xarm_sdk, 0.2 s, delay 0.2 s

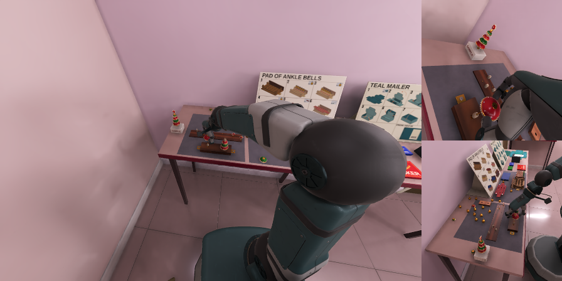R 524 188 80, 0 0 -100, 94 35 0, 24, tips 17 20 107, 17 73 108, 6 45 64. Base. Camera 21 173 579, 70 0 -72, 0 -100 0
arm.set_servo_cartesian([524.5, 188.0, 80.3, 180.0, 0.1, 110.4])
arm.set_gripper_position(208)
arm.move_thumb(16.7, 20.2, 106.7)
arm.move_index(17.0, 73.0, 107.8)
arm.move_middle(6.4, 44.5, 64.2)
base.move(0.0, 0.0, 0.0)

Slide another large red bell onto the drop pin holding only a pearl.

arm.set_servo_cartesian([524.6, 188.1, 36.3, 180.0, 0.2, 110.3])
arm.set_gripper_position(74)
arm.move_thumb(16.7, 24.2, 105.6)
arm.move_index(17.5, 68.9, 106.7)
arm.move_middle(6.4, 44.5, 64.4)
